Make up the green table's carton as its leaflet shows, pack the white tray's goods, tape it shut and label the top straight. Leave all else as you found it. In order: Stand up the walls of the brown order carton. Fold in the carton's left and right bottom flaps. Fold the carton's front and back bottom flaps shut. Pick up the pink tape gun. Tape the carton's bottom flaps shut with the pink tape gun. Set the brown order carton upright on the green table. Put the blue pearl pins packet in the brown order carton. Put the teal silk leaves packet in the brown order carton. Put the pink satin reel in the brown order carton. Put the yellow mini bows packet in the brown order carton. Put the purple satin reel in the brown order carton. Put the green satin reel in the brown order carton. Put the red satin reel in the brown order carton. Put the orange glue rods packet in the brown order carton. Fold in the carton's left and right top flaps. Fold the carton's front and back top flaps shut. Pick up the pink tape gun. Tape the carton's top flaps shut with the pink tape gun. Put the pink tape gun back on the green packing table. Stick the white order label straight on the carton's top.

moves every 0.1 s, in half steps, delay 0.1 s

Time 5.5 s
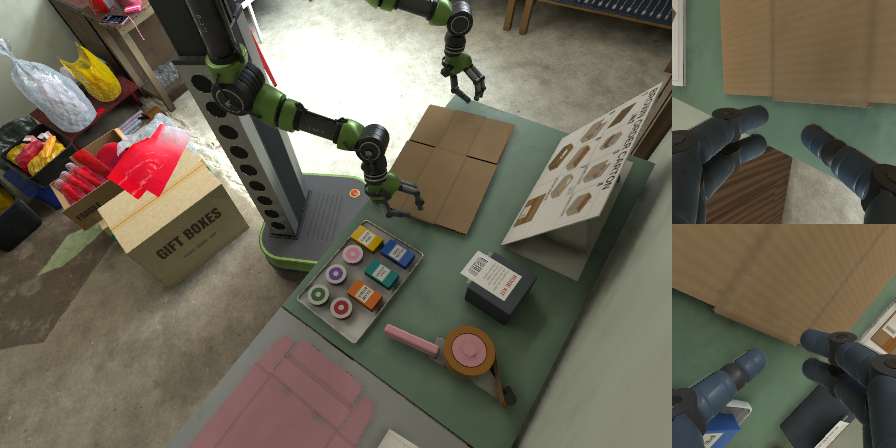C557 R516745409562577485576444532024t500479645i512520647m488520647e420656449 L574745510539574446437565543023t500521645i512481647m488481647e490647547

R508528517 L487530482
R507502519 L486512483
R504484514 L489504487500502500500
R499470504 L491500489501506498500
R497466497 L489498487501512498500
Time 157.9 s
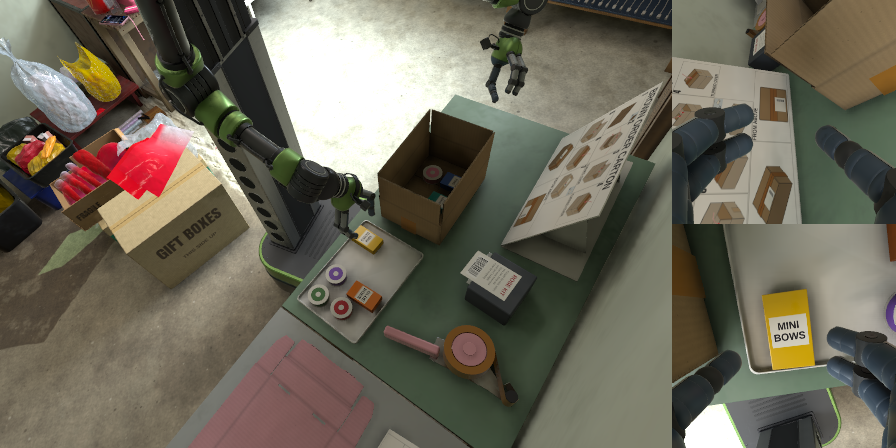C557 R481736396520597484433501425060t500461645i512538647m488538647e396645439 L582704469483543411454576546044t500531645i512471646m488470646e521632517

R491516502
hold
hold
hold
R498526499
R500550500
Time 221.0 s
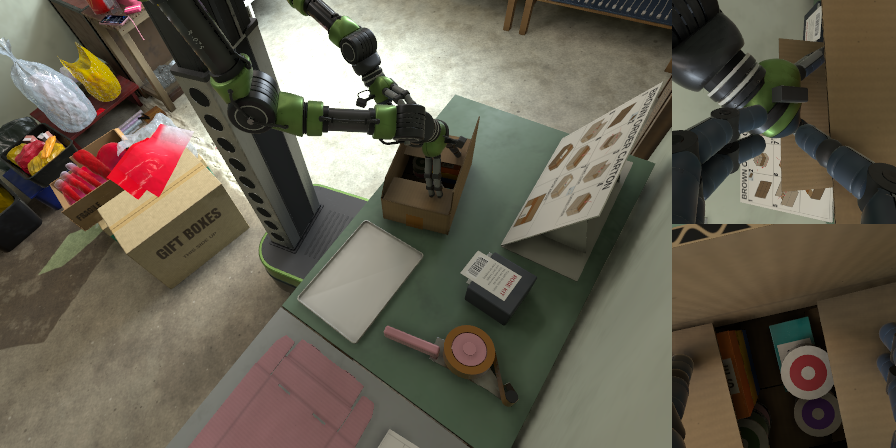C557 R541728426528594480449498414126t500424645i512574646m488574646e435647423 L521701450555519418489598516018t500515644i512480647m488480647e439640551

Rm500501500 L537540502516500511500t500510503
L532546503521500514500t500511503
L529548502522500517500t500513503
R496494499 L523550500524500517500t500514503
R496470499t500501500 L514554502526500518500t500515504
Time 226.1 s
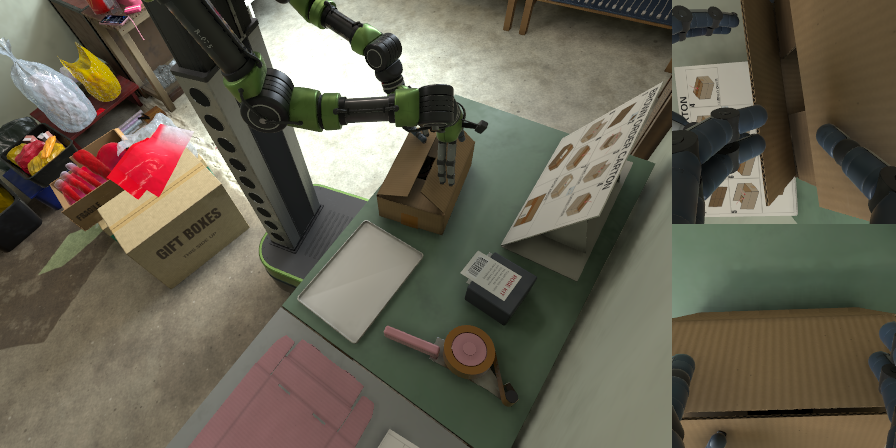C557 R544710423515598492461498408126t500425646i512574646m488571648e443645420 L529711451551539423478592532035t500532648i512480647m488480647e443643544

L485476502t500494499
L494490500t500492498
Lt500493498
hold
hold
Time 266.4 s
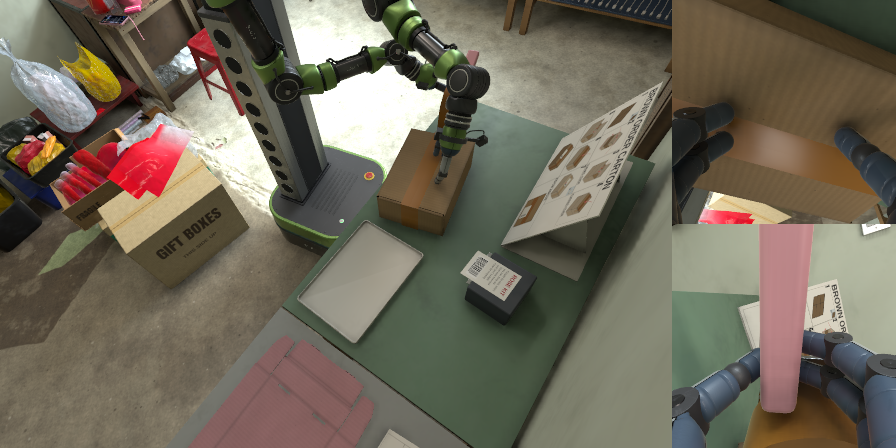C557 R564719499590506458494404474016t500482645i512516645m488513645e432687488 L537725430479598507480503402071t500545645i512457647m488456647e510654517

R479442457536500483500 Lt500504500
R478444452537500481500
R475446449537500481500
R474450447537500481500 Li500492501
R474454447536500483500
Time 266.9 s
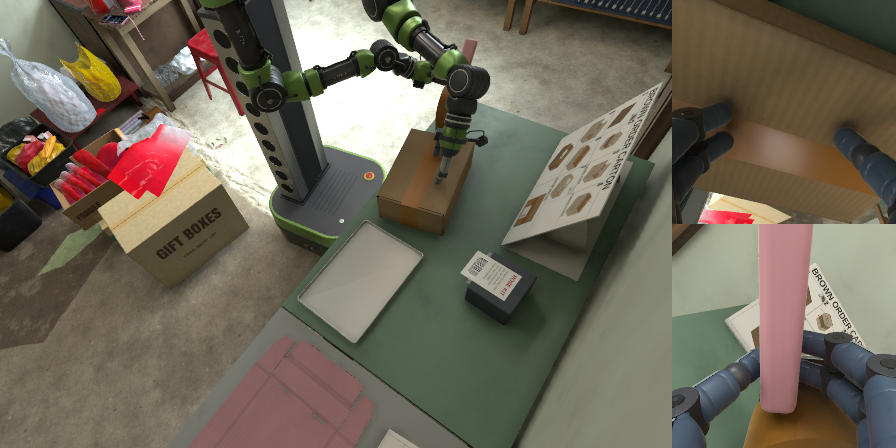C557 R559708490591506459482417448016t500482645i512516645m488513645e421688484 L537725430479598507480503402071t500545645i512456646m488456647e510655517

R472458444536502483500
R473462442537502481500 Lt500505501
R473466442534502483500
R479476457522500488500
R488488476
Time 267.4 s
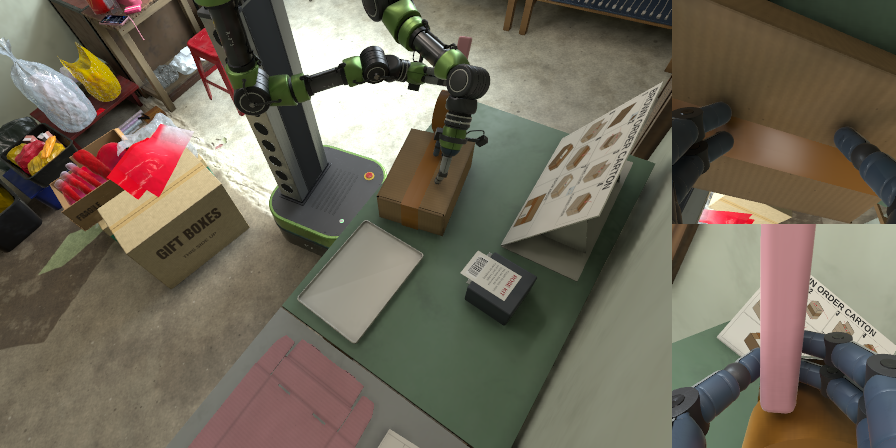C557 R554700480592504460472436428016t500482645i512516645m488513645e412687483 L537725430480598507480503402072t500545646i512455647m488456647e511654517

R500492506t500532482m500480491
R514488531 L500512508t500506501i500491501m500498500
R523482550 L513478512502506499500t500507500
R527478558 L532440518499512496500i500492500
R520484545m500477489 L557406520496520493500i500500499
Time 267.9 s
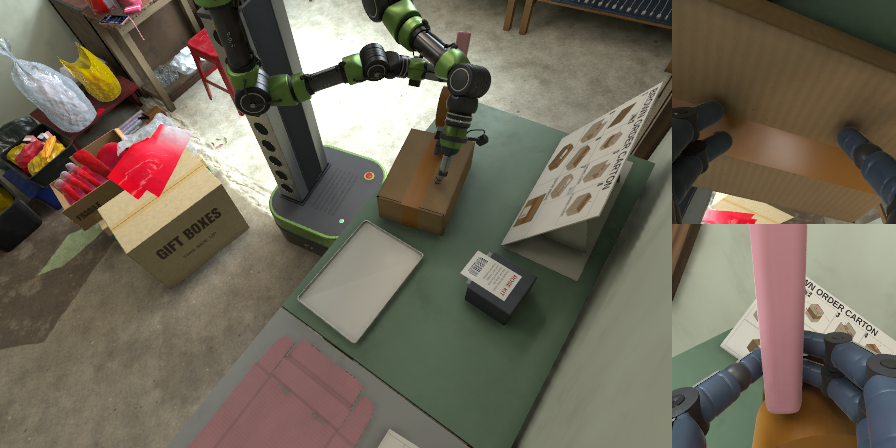C557 R557698485592504460471438427015t500483644i512516645m488514646e415688483 L539723431480598508477503403082t500551646i512448648m488455647e511655518

L572390525493526490500t500498499i500505499
R501494513 L575388530491528489500t500496500i500506500
L576388532490526491500t500496500
L574386534488526490500
R499498502500500500500 L573386536489524488500
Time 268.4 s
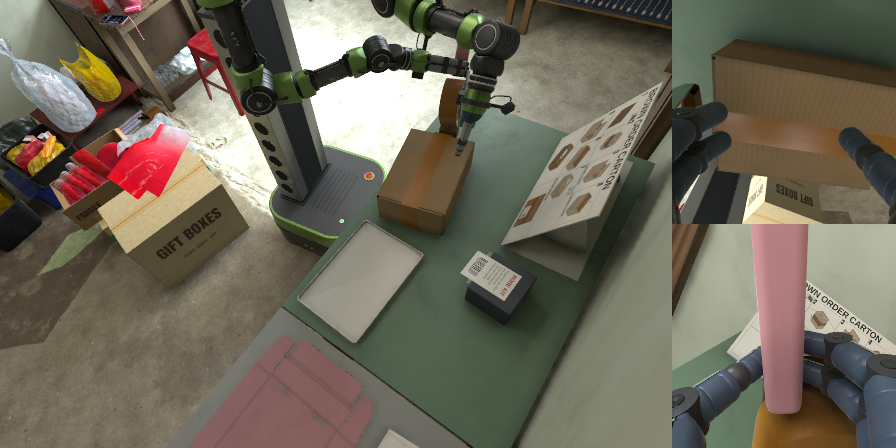C557 R559696489592504460471437428015t500483644i512516645m488514646e417688483 L555700436488599504460499408077t500548646i512453647m488455647e518653520

L572388538489524488500
L569394536491524489500
L549424526494518492500
L527458516
hold
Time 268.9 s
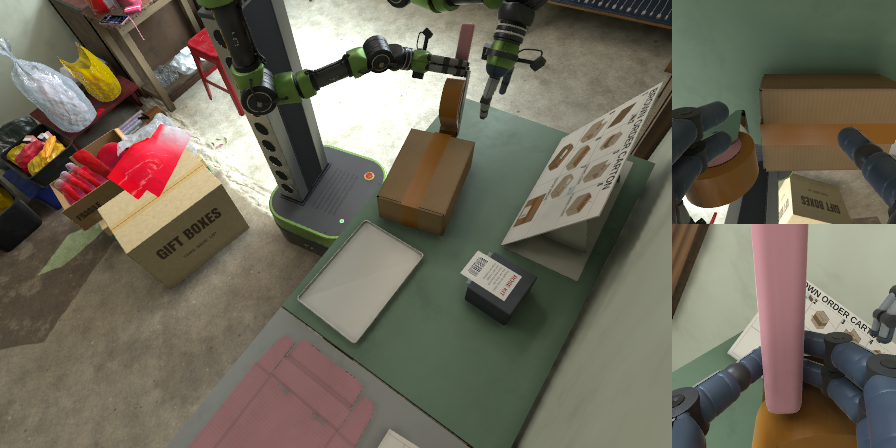C557 R559696489592504460471438427015t500483644i512516645m488514646e417688483 L567682442495600499447496415076t500548646i512453647m488455647e525649521

hold
hold
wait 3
R496498501
hold
hold
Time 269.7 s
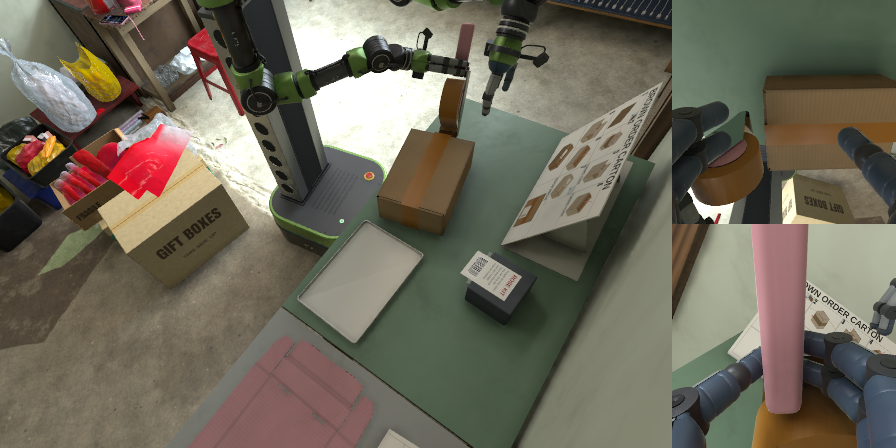C557 R559696489592504460471438427015t500483644i512516645m488514646e417688483 L568681442495600499447496415076t500548646i512453647m488455647e525648521

hold
hold
R498452506489492501500
R498412501480484503500
R493398467469478508500
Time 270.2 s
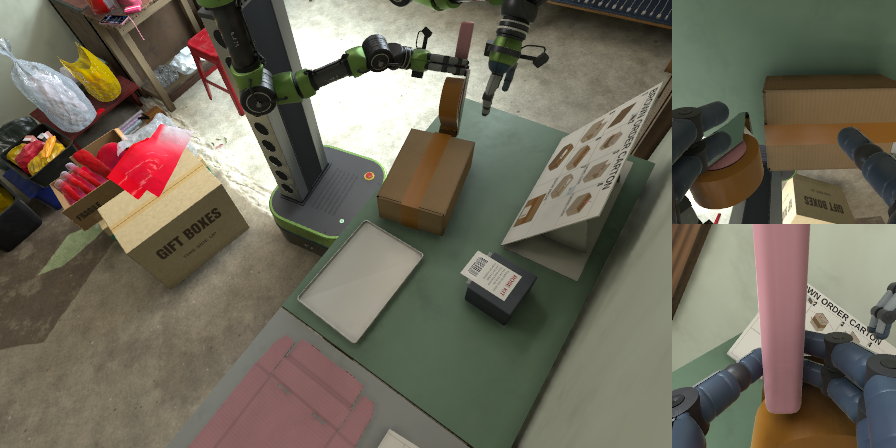C557 R558691489593503463474435429015t500483644i512516645m488514646e417688483 L568681442495600499447496415076t500548646i512453647m488455647e525648521

R482416424459474513500
R471450390458476517500
R464480373460478517500
R457504369466482517500
R453518368472486517500
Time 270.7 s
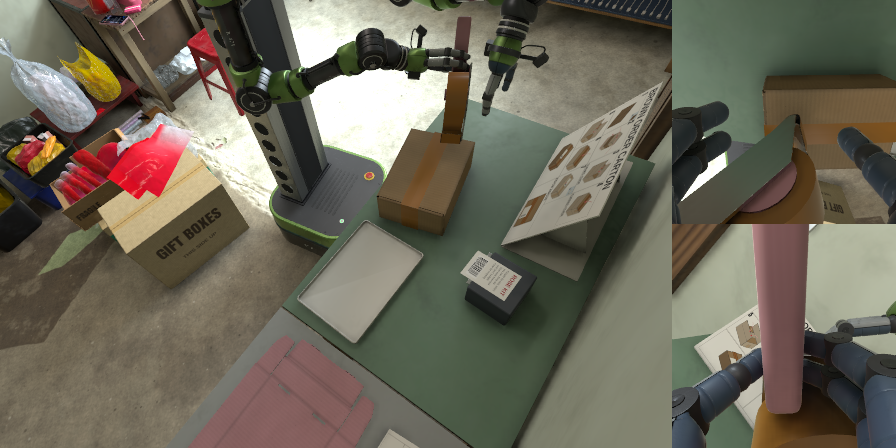C557 R553681468597506478493417445015t500483644i512516645m488514646e415688485 L568681442495600499447496415076t500548646i512453647m488455647e525648521

R448526370477488516500
R445530372479490515500
R442534375482490513500
R440536377484490512500
R437540378487490511500
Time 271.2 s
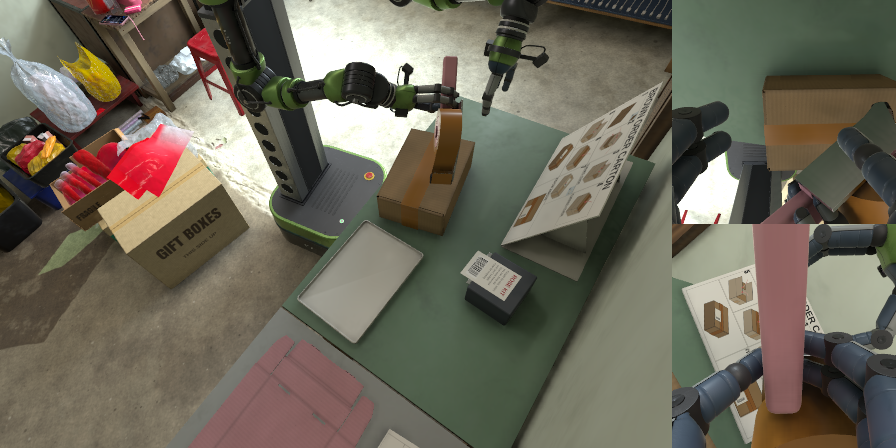C557 R542688442598514486506410457015t500483644i512516645m488514646e417688486 L568681442495600499447496415076t500548646i512453647m488455647e525648521

R435540377487490509500
R433540379490490507500
R433538379490490505500
R430538380491490504500
R430538380491490502500
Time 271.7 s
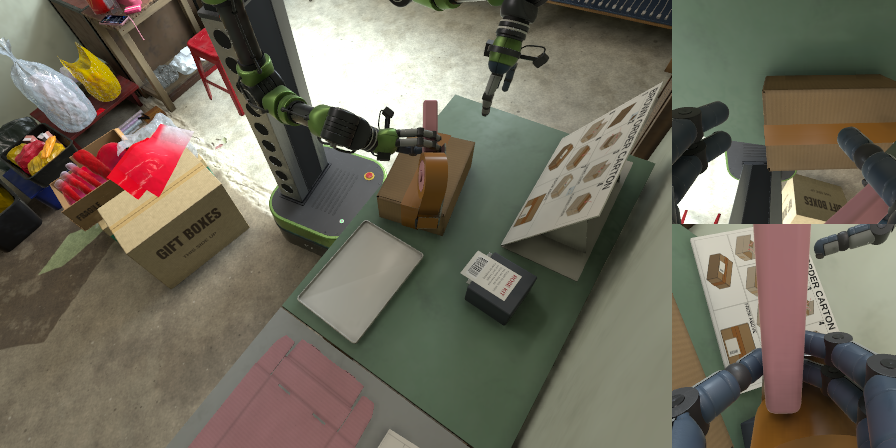C557 R528697417598517493513408463015t500483644i512516645m488514646e423688481 L568681442495600499447497415076t500548646i512453647m488455647e525648521

R430536380491490502500
R430534380491490502500
R430532380493490502500
R430530380493490504500
R429526380494488505500
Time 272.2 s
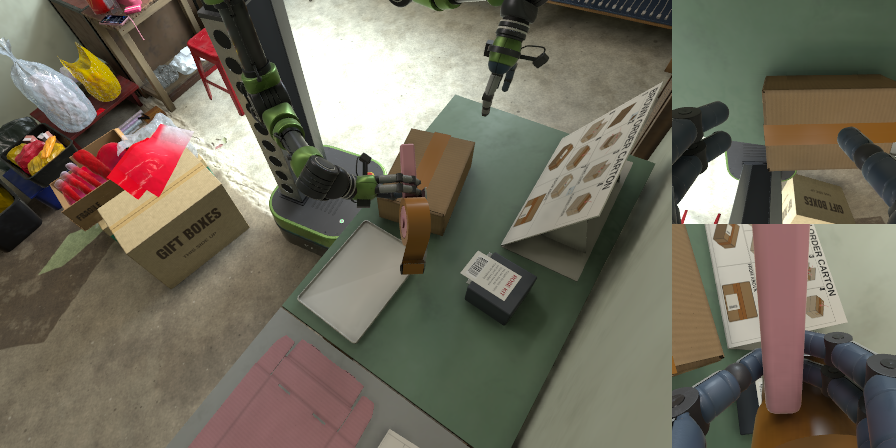C557 R513705392598518500517407468015t500483644i512516645m488514646e428686466 L568682442495600499447497415076t500548646i512453647m488455647e525648521

R429524380497488510500
R424520380501488513500
R424516389504488516500
R443506423502492513500
R468500460
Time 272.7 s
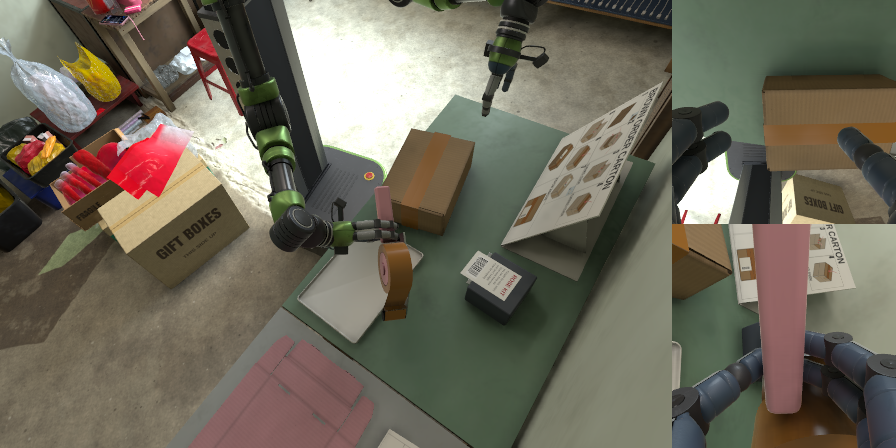C557 R499710368596524509526409468015t500483644i512516645m488514646e430678443 L567682441495600499447497415076t500548646i512453647m488455647e525648521

hold
hold
hold
hold
hold
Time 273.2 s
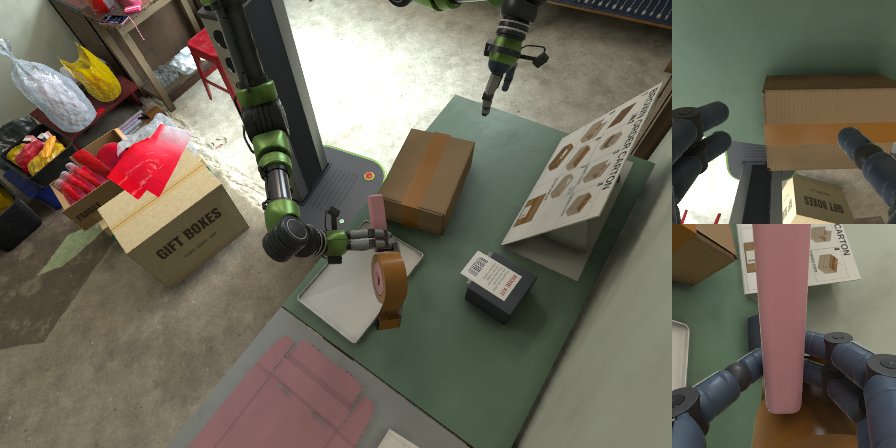C557 R497710367596526510528410468015t500483644i512516645m488514646e430677441 L568682442495600499447497415076t500548646i512453647m488455647e525648521

hold
hold
hold
R501494504496500499500
B504493503
B510482507
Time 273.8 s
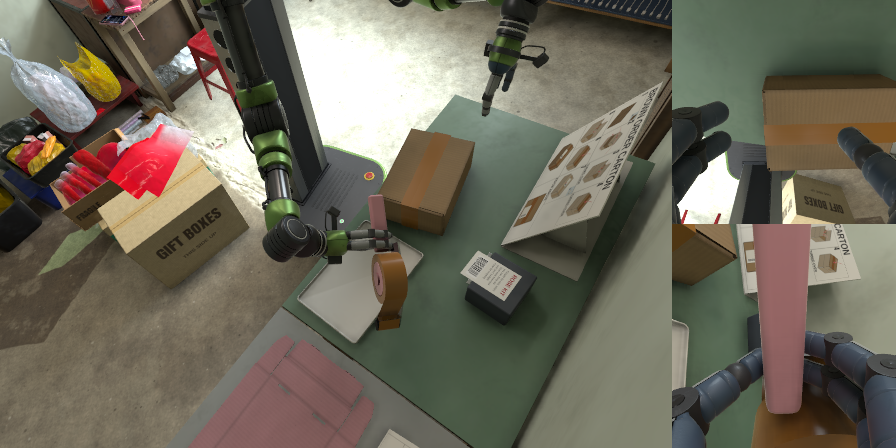C557 R498710367596526510528409469015t500483644i512516645m488514646e431677440 L568681442495600499447496415076t500548646i512453647m488455647e525648521

B517470512
B523460516
R498504491 B527452519
B530448521
B530449521
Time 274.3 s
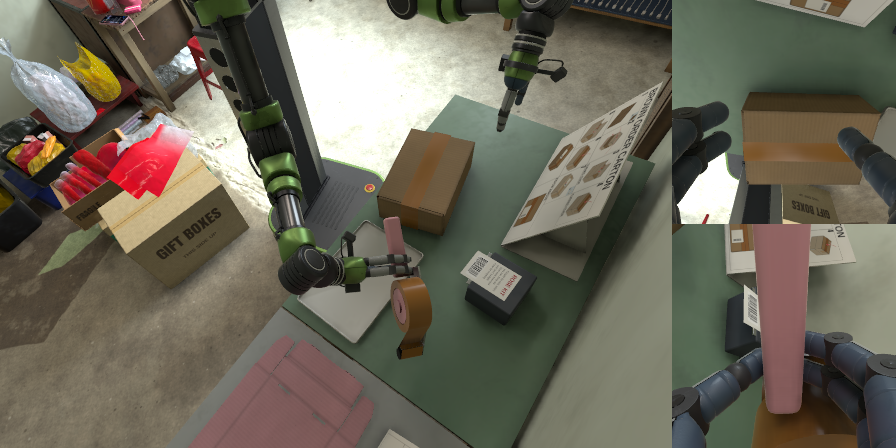C557 R509711344595526516530409470015t500483644i512516645m488514646e438677414 L574682424495600499453497412076t500548646i512453647m488455647e527648501

B528452520
B523459517
L497496512498500499500 B518468514
B512479509
hold
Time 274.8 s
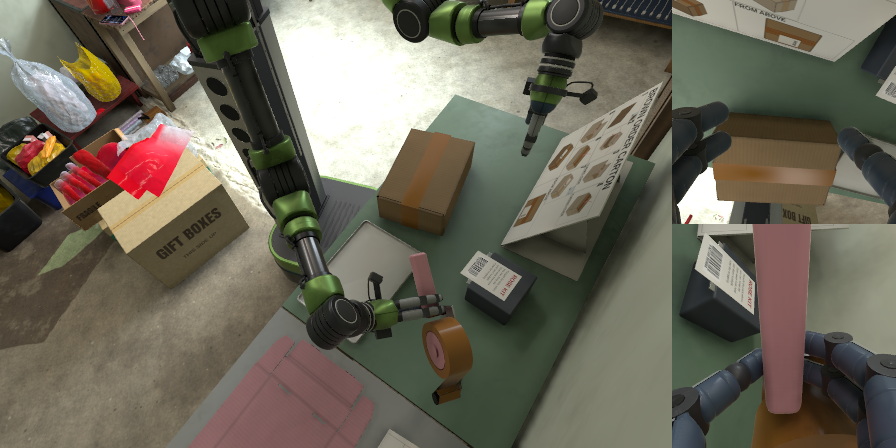C557 R521711326594526522532409472015t500483644i512516645m488514646e445677392 L581682409496600498458497409076t500548646i512453647m488455647e529649484

hold
L497494510
hold
hold
hold
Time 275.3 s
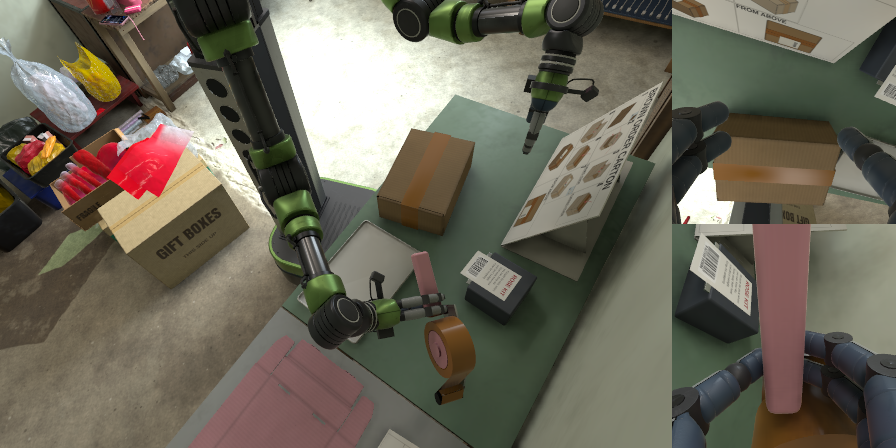C557 R521710327594526521531409472015t500483644i512516645m488514646e445677392 L581681410496600498458496409076t500548646i512453647m488455647e529649484

hold
hold
hold
hold
hold
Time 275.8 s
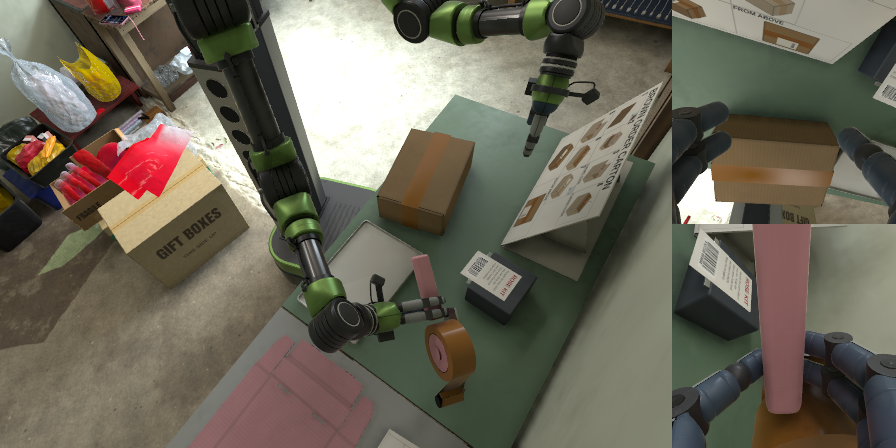C557 R521710327594526521531409472015t500483644i512516645m488514646e445677392 L581681410496600498458496409076t500548646i512453647m488455647e529649484

hold
hold
R495528496494496505500
R493558490491490510500
R492574485486478519500
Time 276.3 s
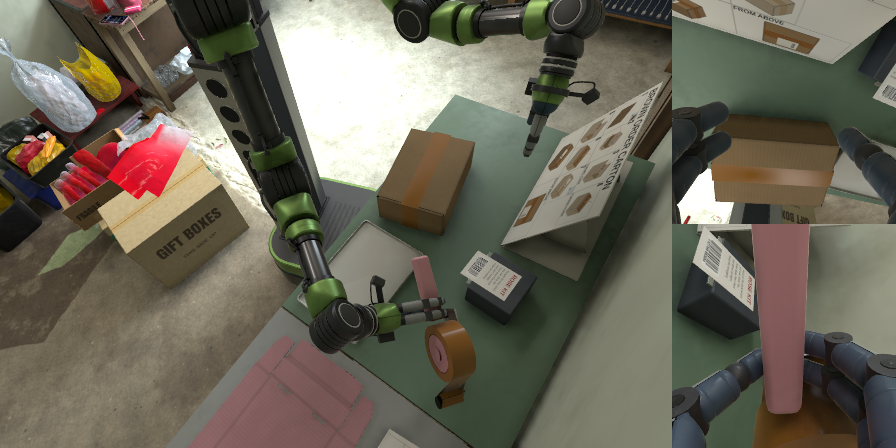C557 R521714326593528523534410474015t500483644i512516645m488514646e446676390 L581681409496600498458496409076t500548646i512453647m488455647e529649484

R495568482483468524500
R496550484480460527500t500530484
R498532487479458529500
R499518489477456531500
R499512489475456530500
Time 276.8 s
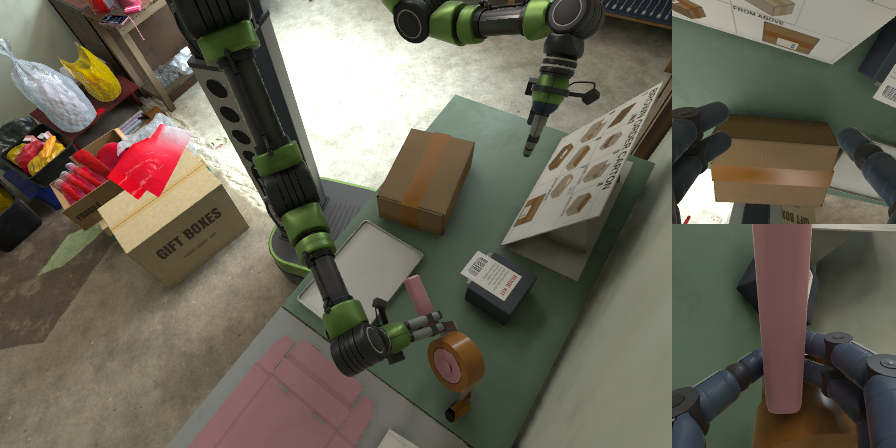C557 R520726322577548541554416496015t500483644i512516645m488514646e454666378 L581681409496600498458496409076t500548646i512453647m488455647e529649484

R498510491473458528500
R498510491471458527500
R498512491470458525500
R500514492466458524500
R500516494465460521500
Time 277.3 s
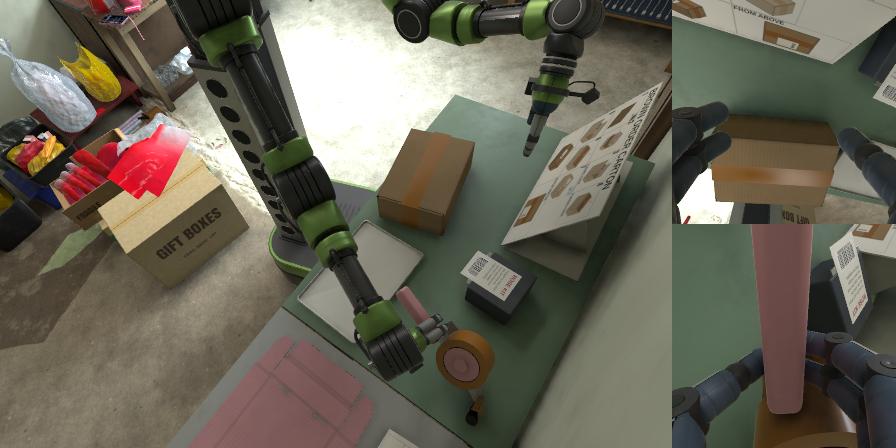C557 R519730320551569550565430529015t500483644i512516645m488515646e463658372 L581681409496600498458496409076t500548646i512453647m488455647e529649484

R499518496463460521500
R499520496463460519500
R499522498462462518500
R497524495458464515500
R497528497457464513500m500475488
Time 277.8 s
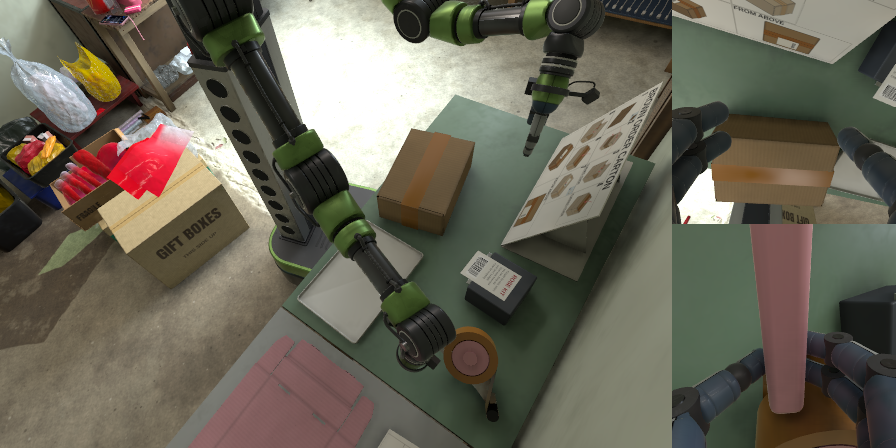C557 R519736319527587541561452562015t500483644i512516645m488515647e467661378 L581681409496600498458496409076t500548646i512453647m488455647e529649484

R497532497455464510500
R496536499454466510500
R498540499452470509500
R498542501450474506500
R498542501453478505500
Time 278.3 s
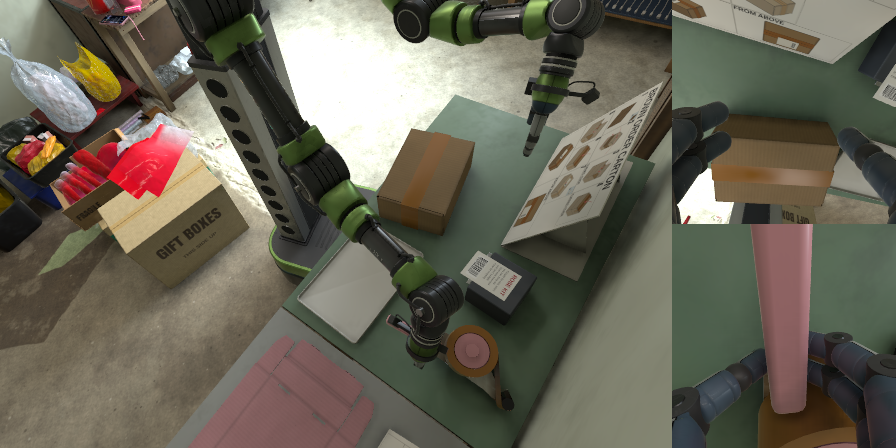C557 R518745317512598515547481586015t500484644i512516646m488516647e466670390 L581681409496600498458496409076t500548646i512453647m488455647e529649484

R498540501458480502500
R498526501470486502500i500475488m500474486
R498514501t500522490i500481492m500480491
R498504501494498498500t500508498i500493498m500493498
Rt500499500i500501500m500501500
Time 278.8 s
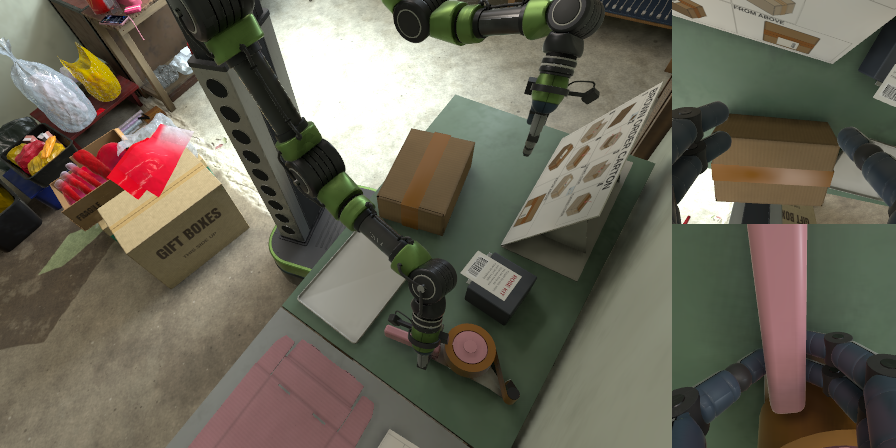C557 R518750316509600497539499592016t500483644i512516646m488515647e463675397 L581681410496600498458496409076t500548646i512453647m488455647e529649483

Rt500499499i500502500m500503500
Rt500498499i500504500m500504500
Rt500497499i500504500m500504500
Rt500487501i500511501m500513500
hold
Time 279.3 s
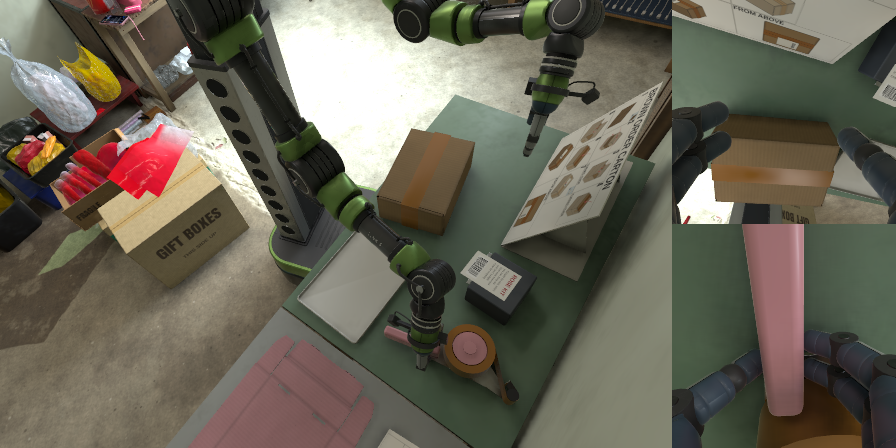C557 R517751316510600497539499592029t500477644i512523646m488522647e463675397 L581681409496600498458496409076t500548646i512453647m488455647e529649483

Rt500492501m500512499
Rm500505500
Ri500502500m500501500
Rm500499500
R499492502
R497468503m500499500
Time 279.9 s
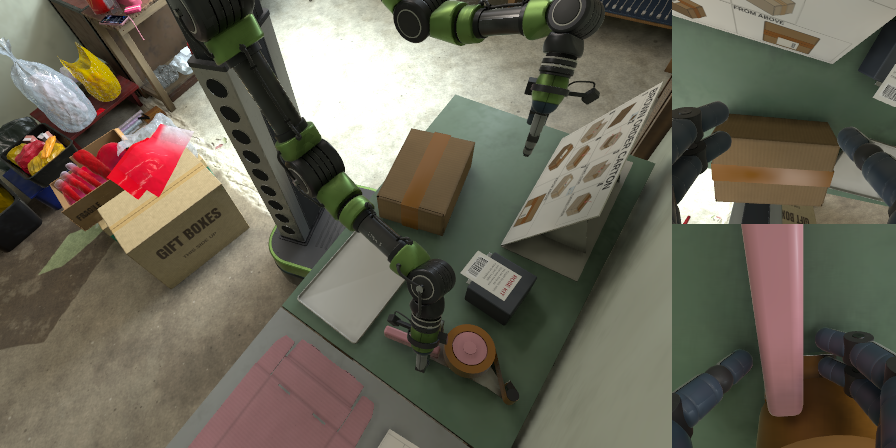C557 R517750316510600497539499592045t500469645i512530647m488531647e463675397 L581681409496600498458496409076t500548646i512453647m488455647e529649483

R494442505
R492422506
R490418505
R493440504
R495464503
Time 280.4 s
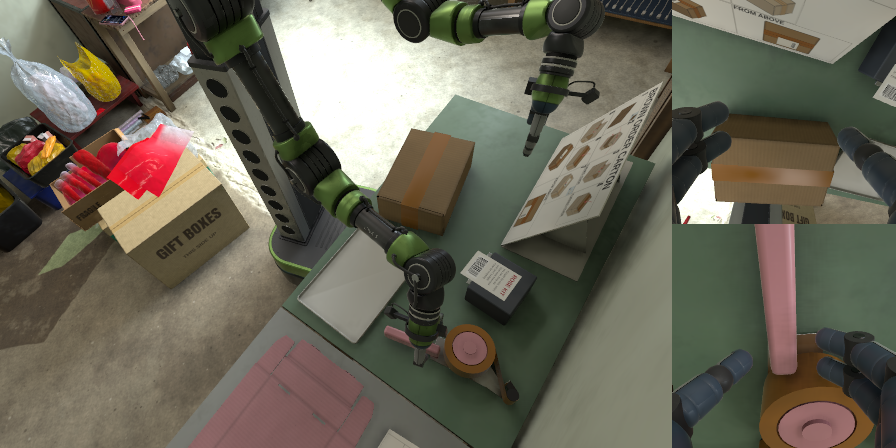C557 R516738317510599497539499592045t500469645i512530647m488531647e460677400 L581681410496600498458496409076t500548646i512453647m488455647e529649483

hold
hold
hold
hold
R499492502 L499494504
R499480502e505480497 L499482504e502478499
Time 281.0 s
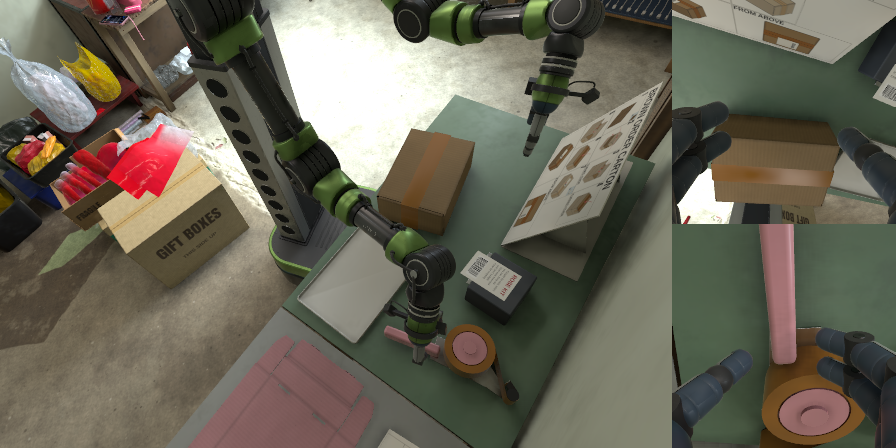C557 R516736317509600497539499592045t500469645i512530647m488531647e460677400 L581681410496600498458496409076t500548646i512453647m488455647e529649483

R499462502e503462497 L499462504e502460499
R499444502e503446497 L499444504e502444499
R497434503e503442497 L497434503e503438497
R497432503e503442497 L497432503e503438497
R499438504e503442497 L497438503e503440497
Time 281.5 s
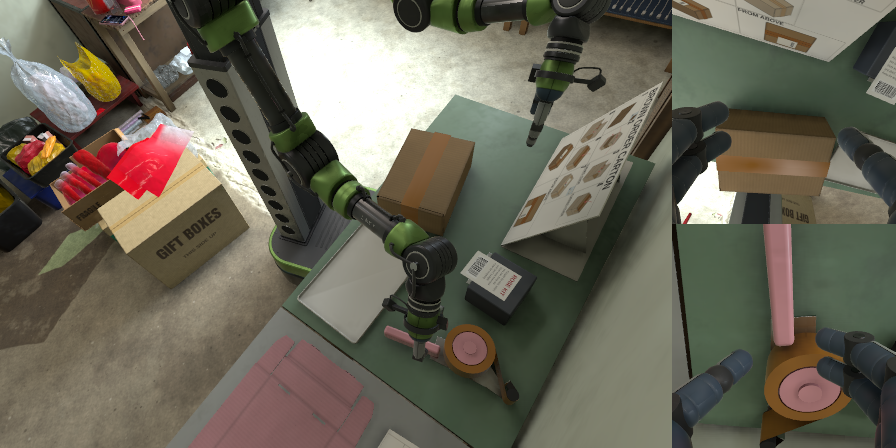C557 R516726317510599497539499592045t500469645i512530647m488531647e460668400 L581671410496600498458496409076t500548646i512453647m488455647e529639483

R499452502e506442495 L499452504e502442499
R499470502e506454495 L499470504e502456501
hold
hold
hold
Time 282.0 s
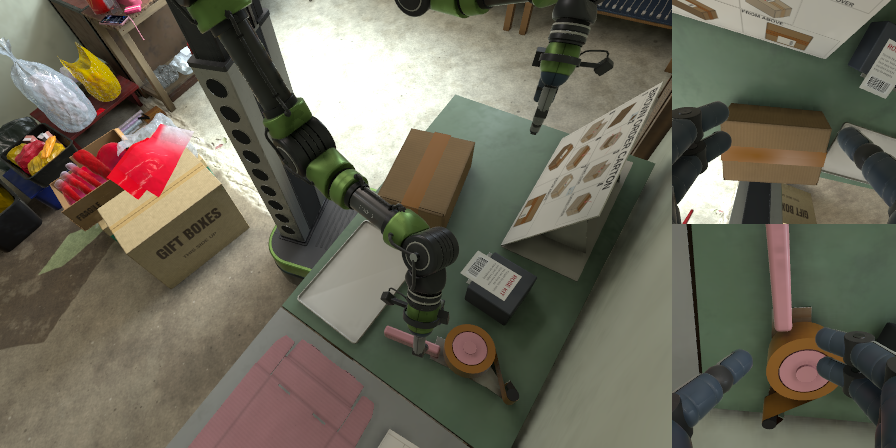C557 R516720317510600497539499592045t500469645i512530647m488531647e460660400 L581665410496600498458496409076t500548646i512453647m488455647e529632484

hold
R509508527501522484500t500507501i500492500m500492500
R520520554502546465500t500511501i500488500m500488500
R526528576503564453500t500511500i500489500m500489500
R529528585503570447500t500509497i500493498m500493498
R530528590505570445500t500503500i500497500m500497500
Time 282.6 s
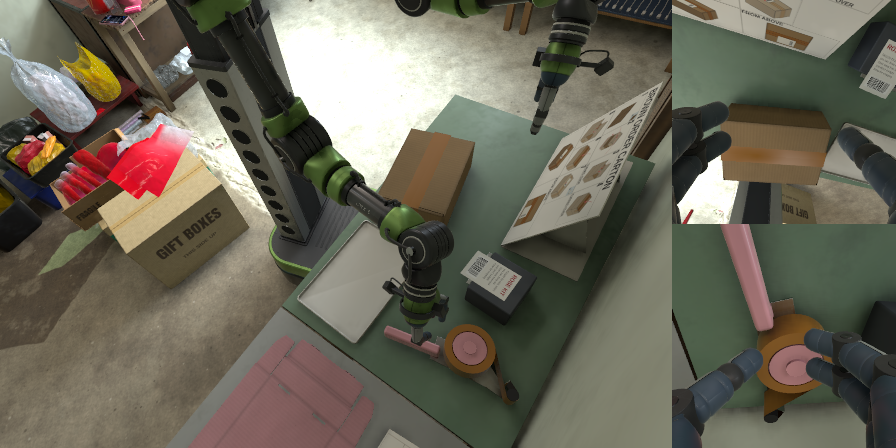C557 R520723325526596493559489580024t500479645i512520647m488520647e455664407 L581665410496600498458496409076t500548646i512453647m488455647e529632484

R528526591508570444500t500508497i500493498m500494498
R530524592512568445500t500517494i500487496m500487496
R530520592514568444500t500502500i500498500m500498500
R529520594518568445500t500493503i500505502m500504502
R529520594520570445500
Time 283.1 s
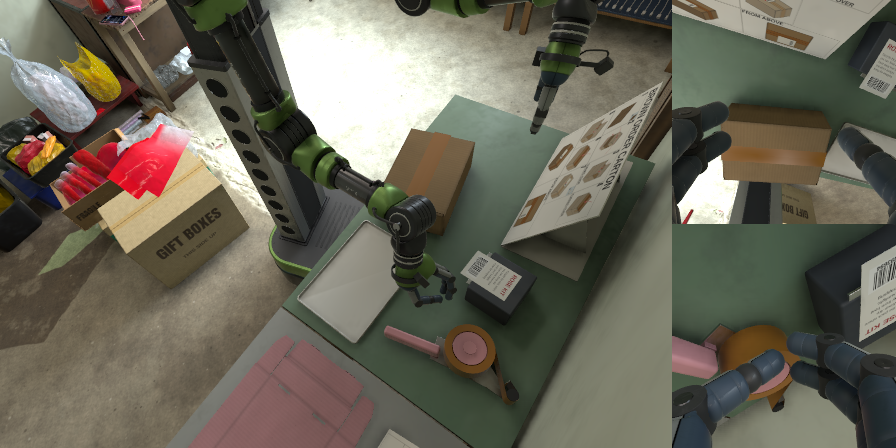C557 R528728343555581478580457543005t500490642i512511645m488512644e445669421 L581665410496600498458496409076t500548646i512453647m488455647e529632484

R530520592522570446500
R533520587524568446500
R537522579524568445500m500501500
R540522572524568445500
R541524562526566445500
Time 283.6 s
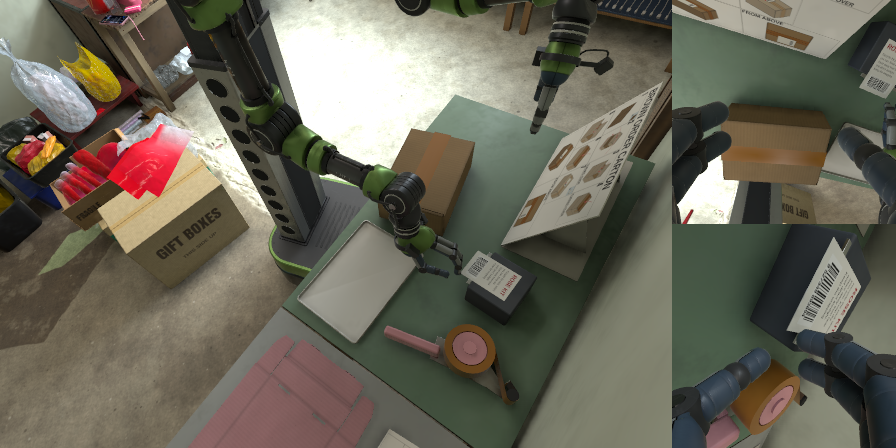C557 R535733360567561457566425496019t500482645i512517647m488517646e437671429 L581665410496600498458496409076t500548646i512453647m488455647e529632484

R539522553525562449500
R527516537519544462500
R513508520
hold
hold
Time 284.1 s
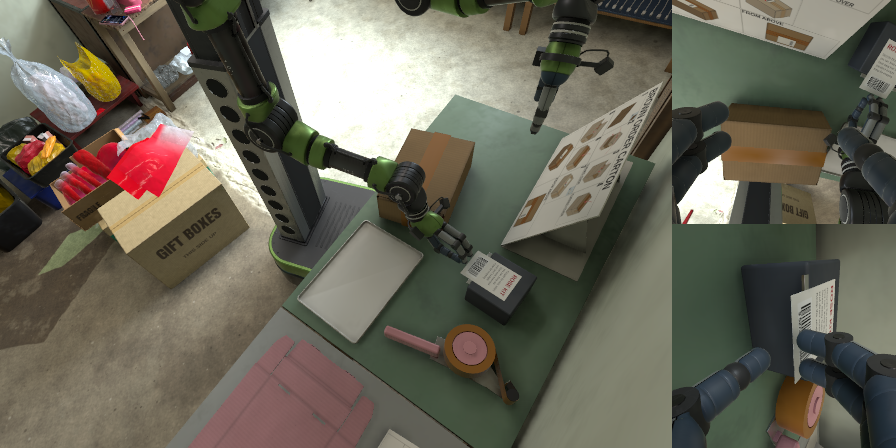C557 R542736367565549442537413468019t500481645i512518647m488518646e436671431 L581665410496600498458496409076t500548646i512453647m488455647e529632483

hold
hold
R513498491
R524498480500502500500
R532496474
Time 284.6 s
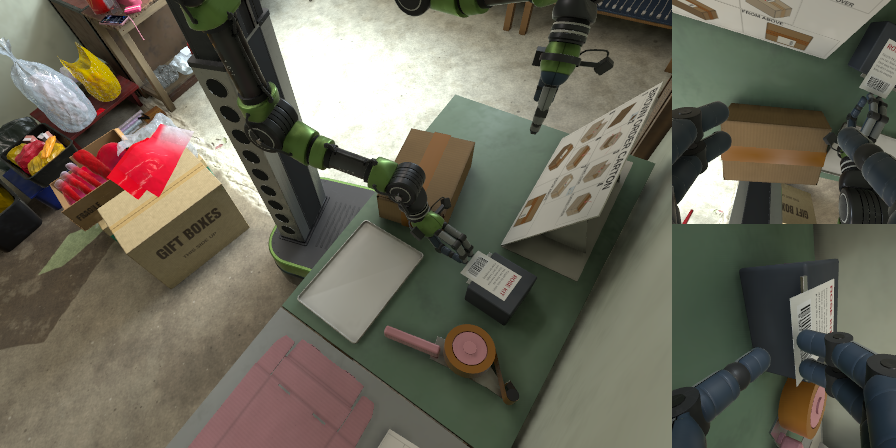C557 R543736366565549442536413467019t500481645i512518647m488518646e438671430 L581665410496600498458496409076t500548646i512453647m488455647e529632484

R530496475
R519498485
hold
hold
Rt500504500i500496500m500496500
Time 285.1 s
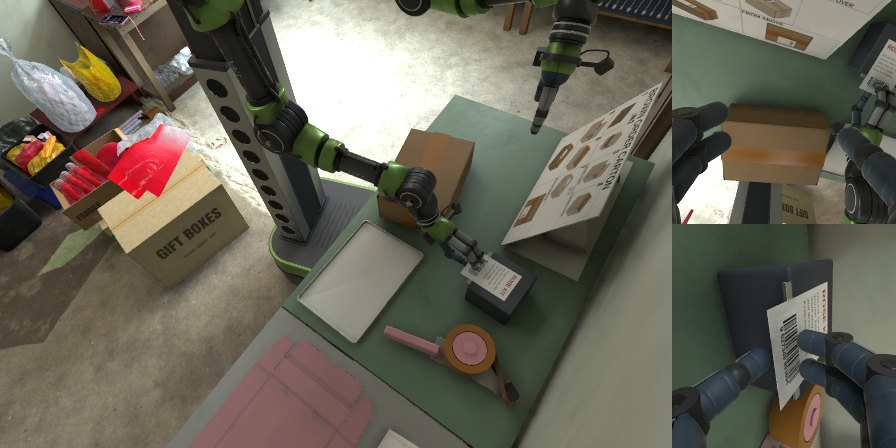C557 R547736363565549442536413467019t500481645i512518647m488518646e443670427 L581665410496600498458496409076t500548646i512453647m488455647e529632484

Ri500495500
Rt500505500i500495500m500496500
Rt500505500i500495500m500495500
Rt500505500i500495500
Rt500505500i500495500m500495500
